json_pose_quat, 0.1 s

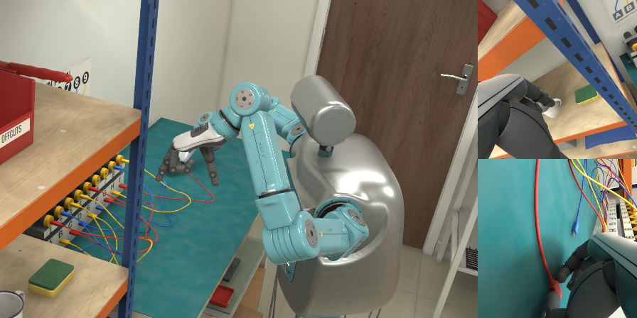R 470 -630 780, 52 -20 -83, 36 93 0, 7, tips 17 31 106, 18 62 107, 6 44 75. L 475 300 1273, 0 0 -100, -100 0 0, 72, tips 15 12 123, 16 -105 124, 6 -44 74. Base. Camera 565 1471 1938, -14 -88 -46, -99 9 14
{"right": {"position": [0.470, -0.630, 0.780], "rotation": [0.289, 0.173, 0.940, -0.056], "gripper": 0.007, "thumb": [0.017, 0.031, 0.106], "index": [0.018, 0.062, 0.107], "middle": [0.006, 0.044, 0.075]}, "left": {"position": [0.475, 0.300, 1.273], "rotation": [0.002, 0.707, -0.707, 0.000], "gripper": 0.072, "thumb": [0.015, 0.012, 0.123], "index": [0.016, -0.105, 0.124], "middle": [0.006, -0.044, 0.074]}, "base": [0.000, 0.000, 0.000]}

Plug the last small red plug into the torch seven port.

{"right": {"gripper": 0.004, "thumb": [0.017, 0.032, 0.106], "index": [0.018, 0.058, 0.107]}, "left": {"index": [0.016, -0.106, 0.124]}}
